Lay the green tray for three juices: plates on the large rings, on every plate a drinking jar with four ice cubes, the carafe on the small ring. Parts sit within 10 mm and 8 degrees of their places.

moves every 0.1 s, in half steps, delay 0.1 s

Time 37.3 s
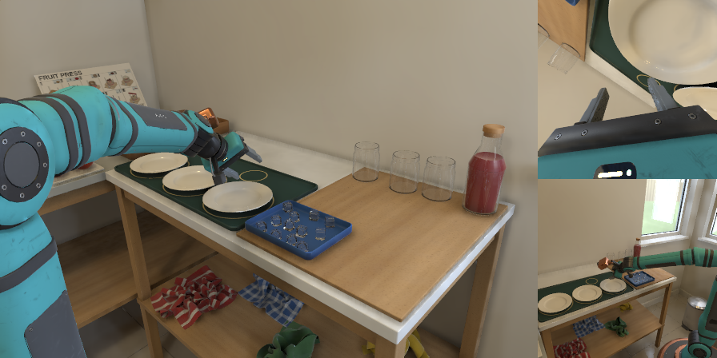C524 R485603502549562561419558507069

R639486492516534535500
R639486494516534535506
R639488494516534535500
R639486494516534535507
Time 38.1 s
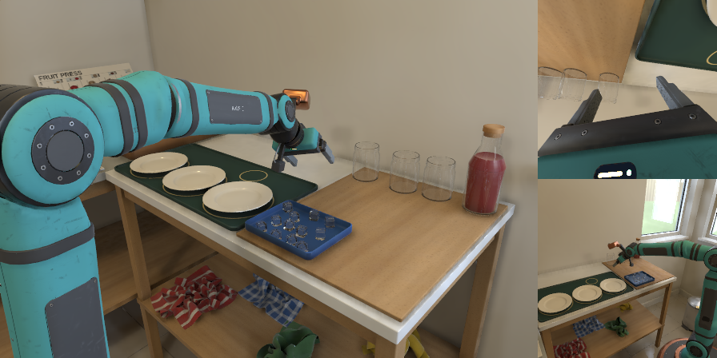C524 R529600501544571554413519546096

R624514533512524523500
R602520542509516516500
R571522542505510509500
R545518534
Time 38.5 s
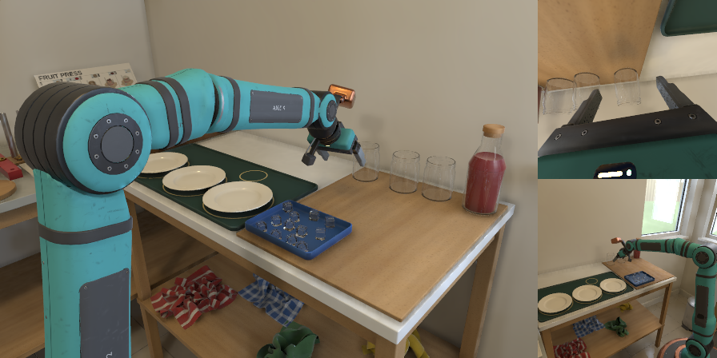C524 R549602505540574554419502558096

R524510522
R510506511
R504500505
hold
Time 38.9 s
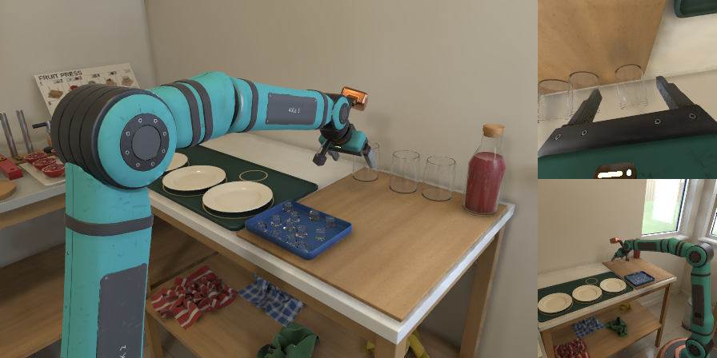C524 R555605509540574553420500560096

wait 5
R497498499
hold
hold
R511506515
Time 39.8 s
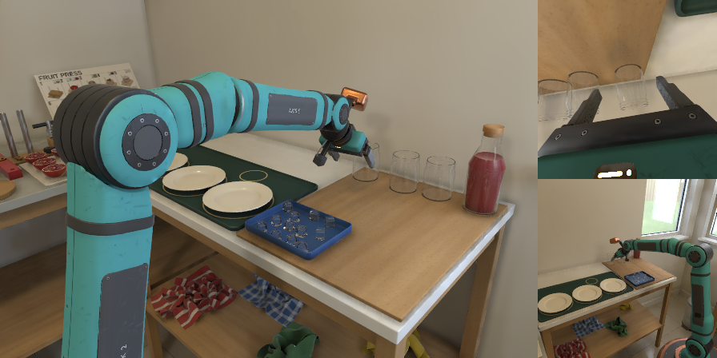C524 R555605510540574553420500560096

R525514532
R541526554
R549530566
R550528568
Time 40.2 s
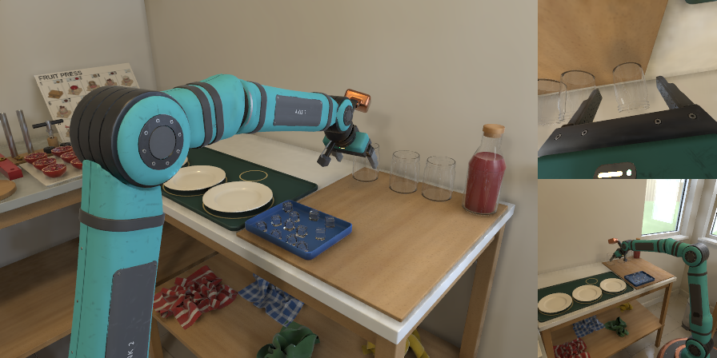C524 R559608515540574553420500560096

R549522564
R541516554
R533510544
R520504529
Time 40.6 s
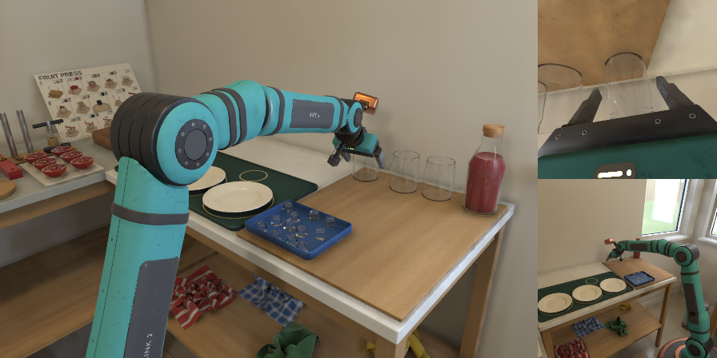C524 R567612525540575553420500560096

hold
hold
R499498498500500500460
R499498498500500500460
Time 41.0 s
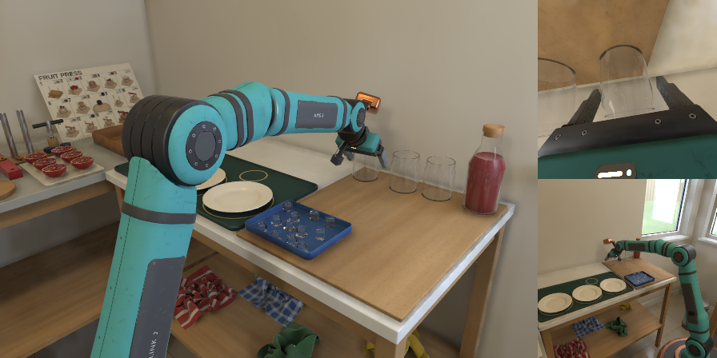C524 R569612528540574553420500560096

R499498498500500500460
R499498498500500500490
R499498498500500500490
R499498498500500500490
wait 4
R492478488
R480456477
R453436461
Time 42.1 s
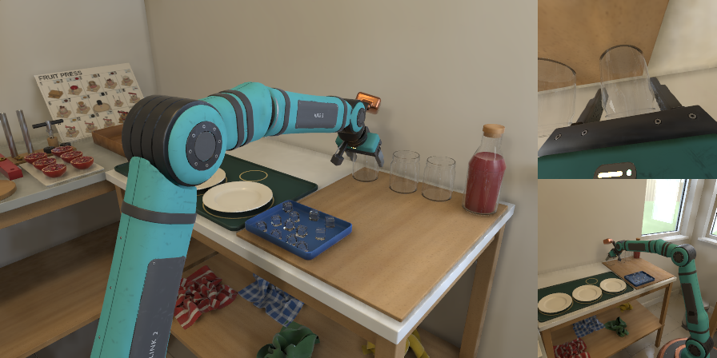C524 R568612528540574553420500560076

R424432454
R394444467
R373462491
R360480517
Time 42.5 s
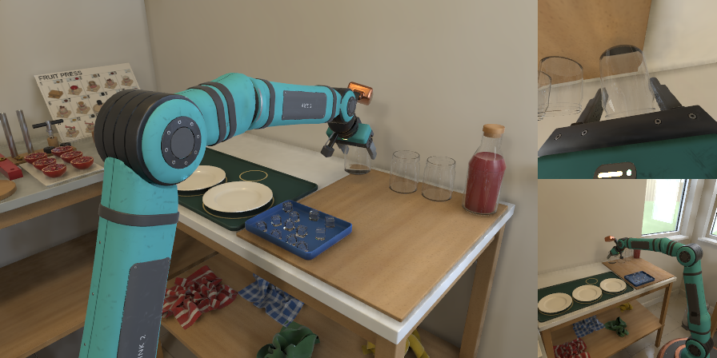C524 R559603522540574553420500560076

R355492533
R355494539
R356496543
R356496543
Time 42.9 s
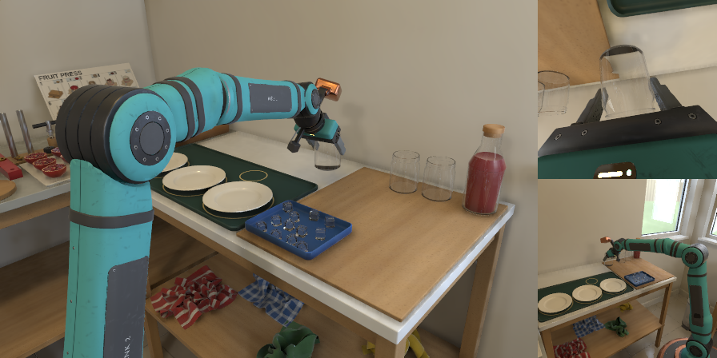C524 R537601526541574553420501560076

R356496543
R356496543
R358498543
R358498543
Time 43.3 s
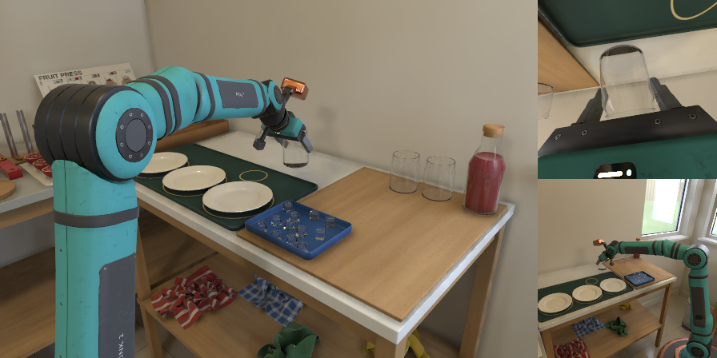C524 R515601533541574553420501560076

R358498543
R356496543
R356496543
R357496545
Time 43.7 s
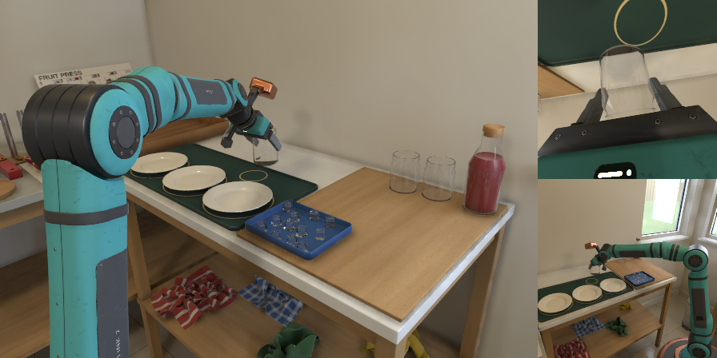C524 R492601540541574553420501560076

R358496543
R358496543
R358496543
R358496543
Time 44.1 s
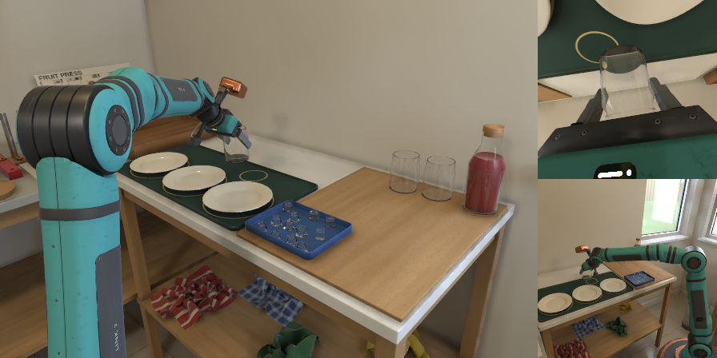C524 R470601548541574553420501560076

R359496544
R358496543
R358498543
R358496543
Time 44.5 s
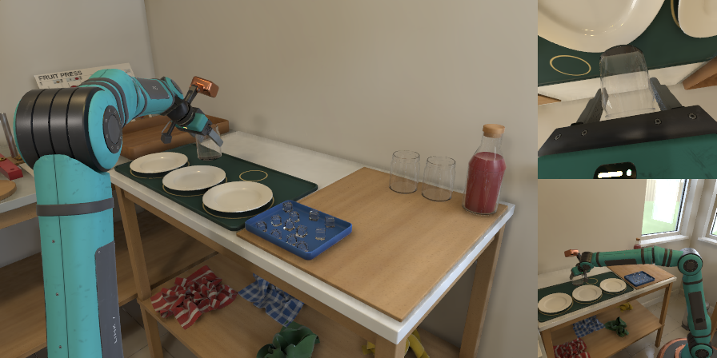C524 R448601555541574553420501560076

R358496543
R358496543
R360500542
R373508538
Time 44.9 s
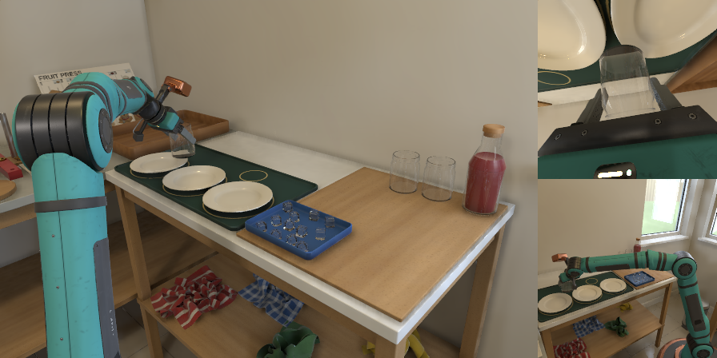C524 R425601563541574553420501560076

R392516531
R425522521
R456522513
R478518505
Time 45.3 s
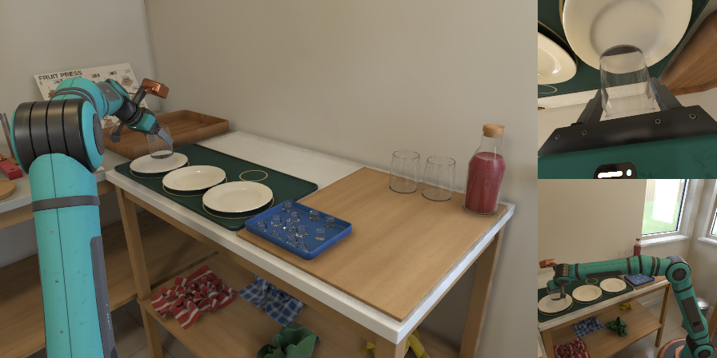C524 R407604568541574553420501560076

R494510500
hold
hold
hold
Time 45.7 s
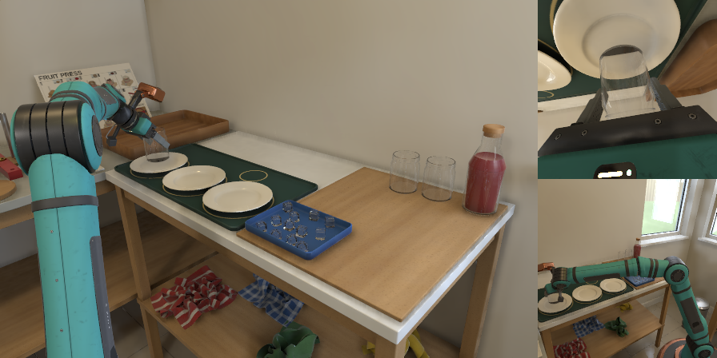C524 R404607569540574553420500560076

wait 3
R501496496
hold
hold
R503508497
R505518496
R506528498
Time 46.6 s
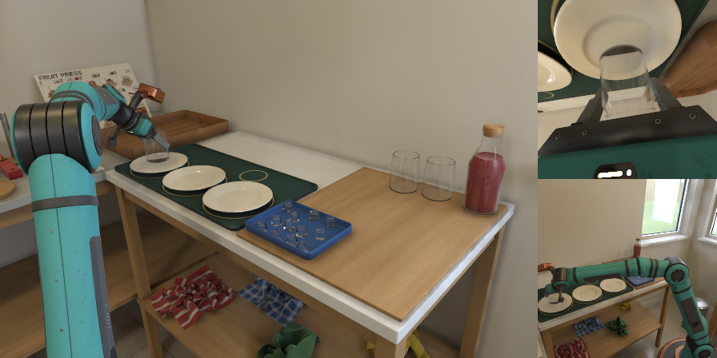C524 R405607569540574553420500560076

R503528497
R501520497
hold
hold
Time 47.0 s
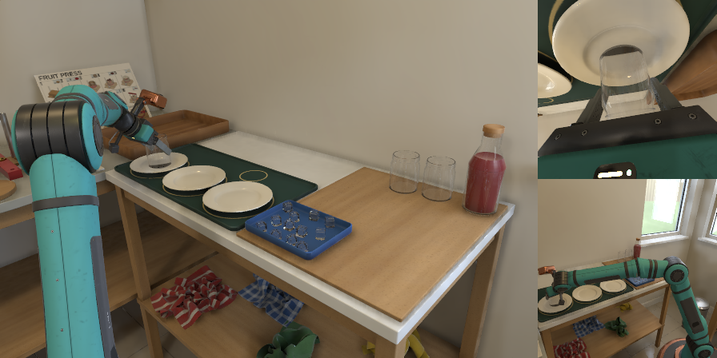C524 R405612569540574553420500560076

hold
R501496497
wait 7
R499496498500500500520
hold
hold
hold
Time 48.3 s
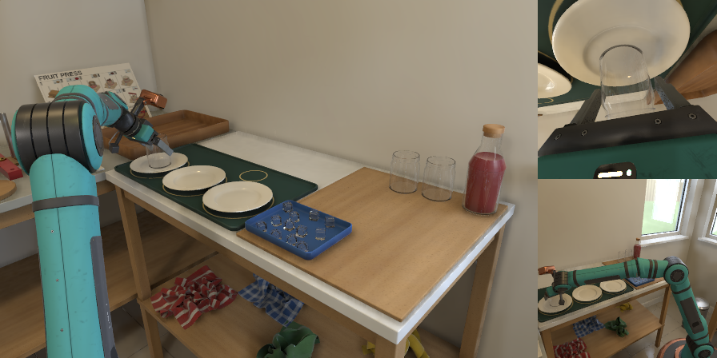C524 R405612569540574553420500560096

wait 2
R489478480
R478458465
R467436450
R462424441
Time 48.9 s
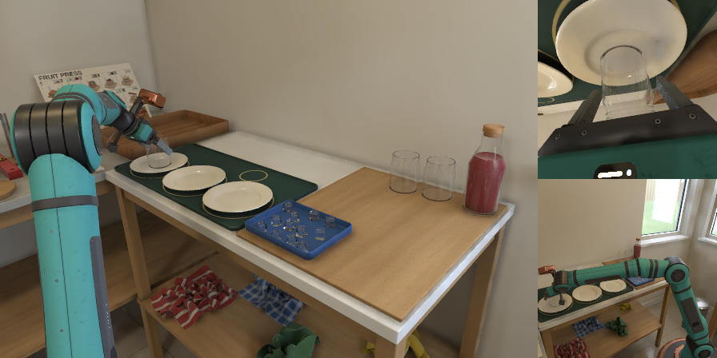C524 R404610568540574553420500560096

R467422427500504500500
R481426411500508500500
R523438404500516500500
R567454402500522500500
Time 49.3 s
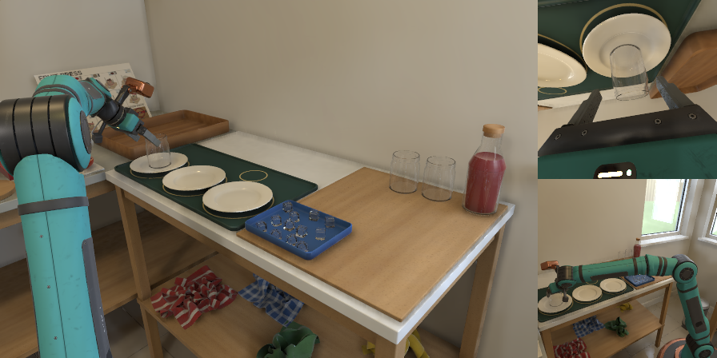C524 R399599557541574553421500561096

R606472412500526500500
R629482424500526500500
R641488435500526500500
R642494440500526500500
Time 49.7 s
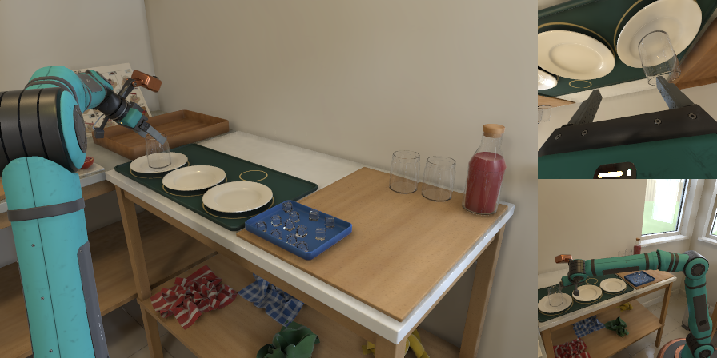C524 R412593543547574548429500570096

R646494444500526500500
R647496447500526500500
R648496449499526498500
R649498453499524498500
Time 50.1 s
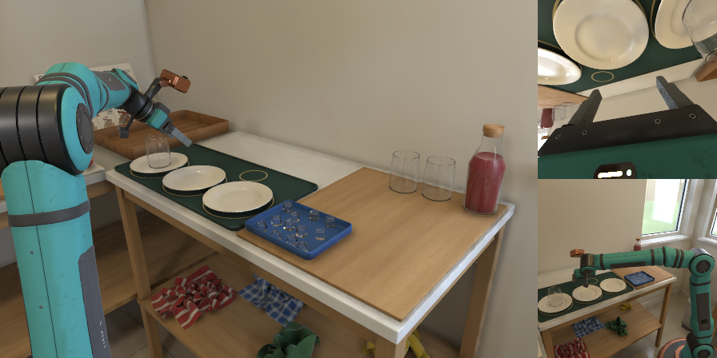C524 R434593535553574541439499580096

R647500454499524498500
R647500456500524500500
R647500456500526500500
R648502457500526500500
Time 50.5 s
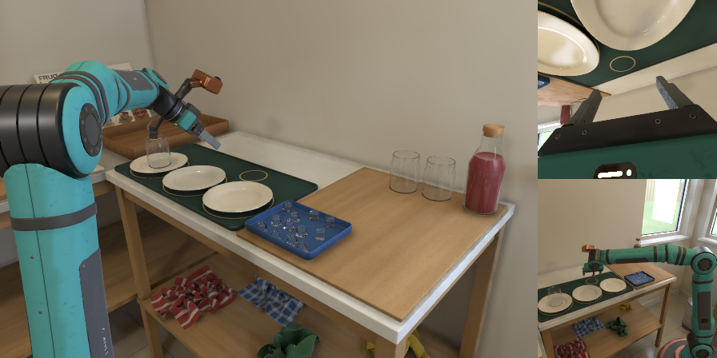C524 R457593528558574533450500587096

R649502459499526498500
R649502459499524498500
R649504461499524498500
R650504463499524498500
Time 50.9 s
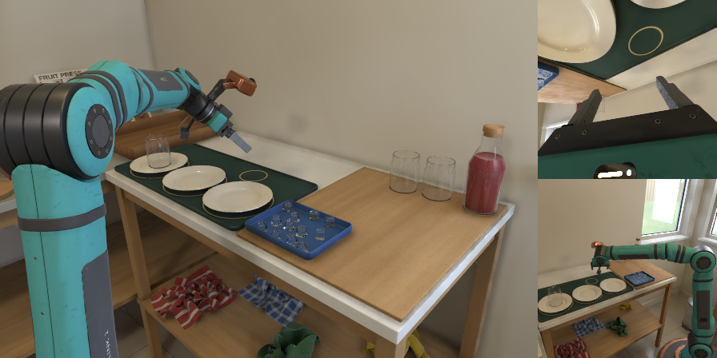C524 R481594521562575525463500593096

R651506465500524500500
R649506466500524500500
R649508466500524500500
R649506466501526497500
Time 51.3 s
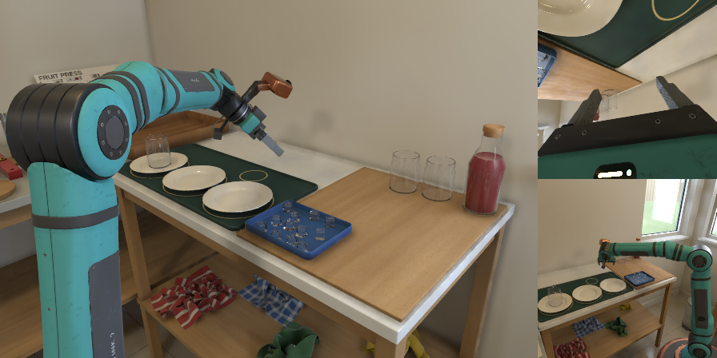C524 R504595516564575517475500597096

R649506468501526497500
R649508468499526498500
R649508468499524498500
R647510468499522498500
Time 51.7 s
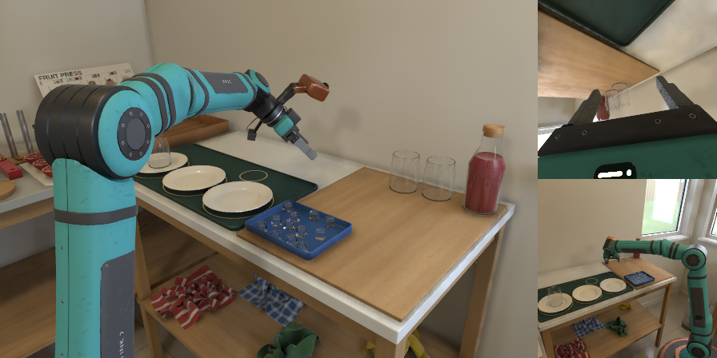C524 R527597511566575508489500599096

R648516470499520498500
R645520473500518500500
R634526477500514500500
R615528483502510499500
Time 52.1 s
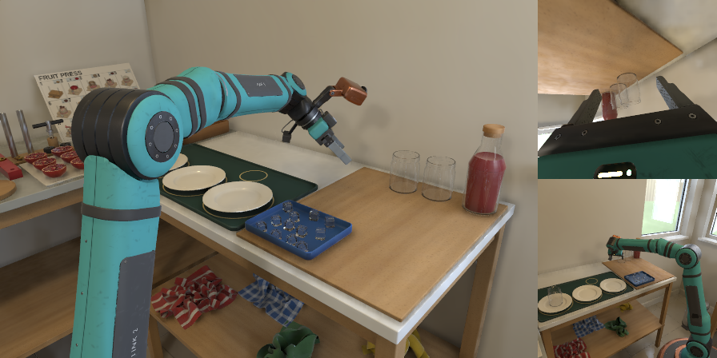C524 R551599507567575500500500600096

R584524487501506497500
R558518491
R534512495
R518506498
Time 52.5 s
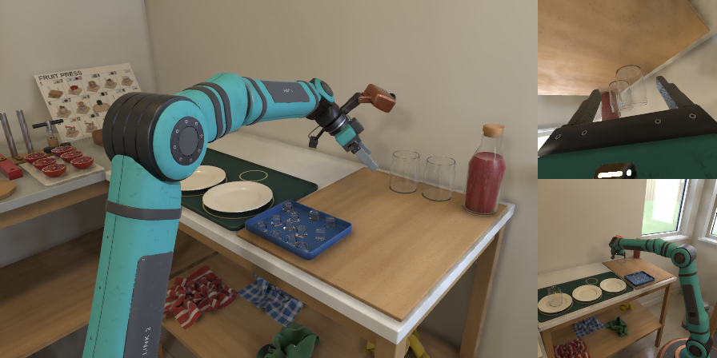C524 R566604504567574497505500600096

hold
hold
hold
hold
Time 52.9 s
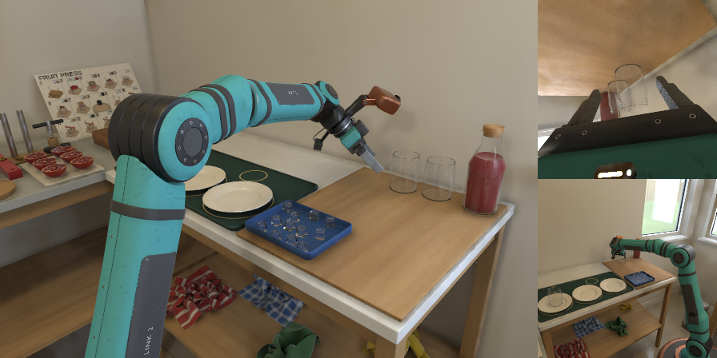C524 R569605504567574497505500600096

hold
hold
R497498499
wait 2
R520506498
R545514496
R572524495
R587530495
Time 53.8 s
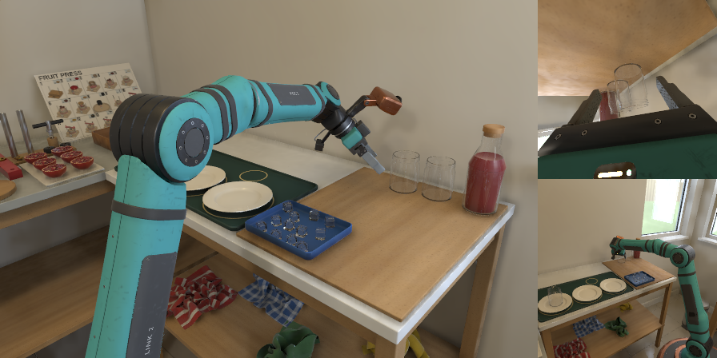C524 R571606504567574497505500600096

R589526494500500500500
R584522493
R570516496
R558510496
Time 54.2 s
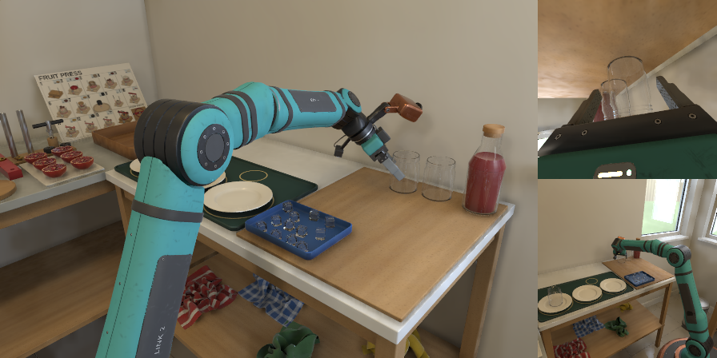C524 R585611504567574497505500600096

R537506496
hold
hold
R499496498500500500460
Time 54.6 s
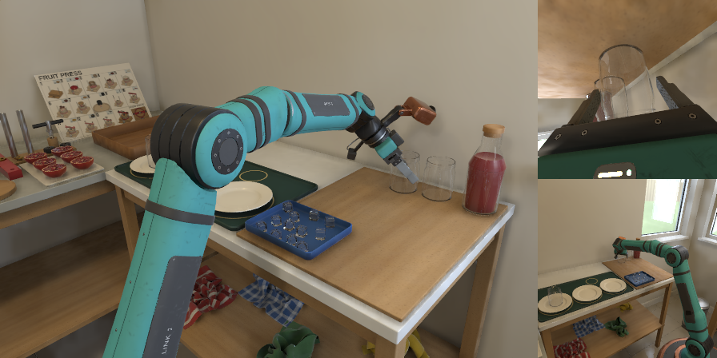C524 R592612503567574497505500600096

R499498498500500500460
R499498498500500500460
R499498498500500500460
R499498498500500500490
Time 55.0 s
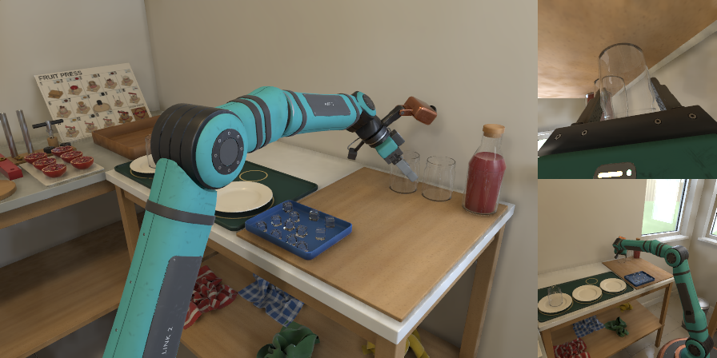C524 R592612503567574497505500600076

R499498498500500500490
R499498498500500500490
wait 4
R487476498
R470456499
R437438500
R403434498
R375446497
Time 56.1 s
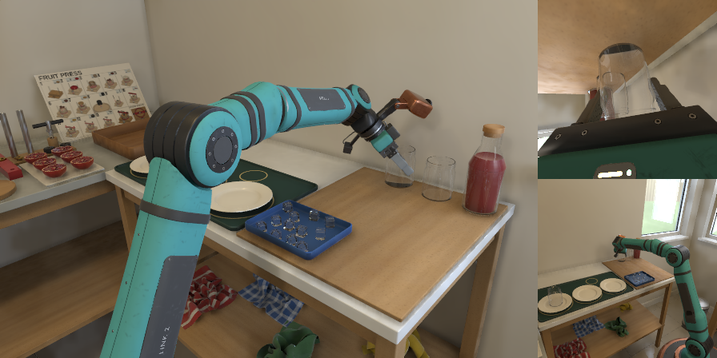C524 R587607503567574497505500600076

R361462493
R354478491
R353488488
R350494486
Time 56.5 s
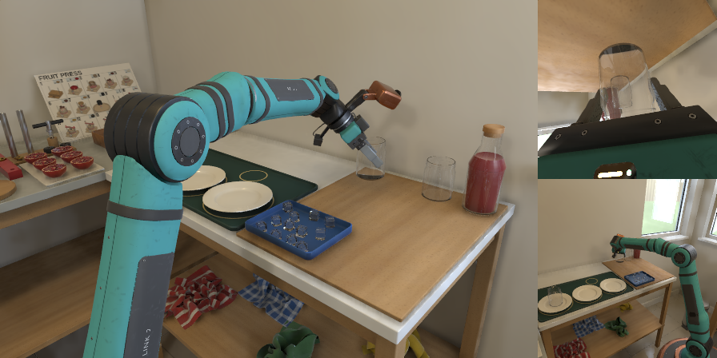C524 R566601503567574497505500600076

R350498486
R350498484
R352498486
R352498486
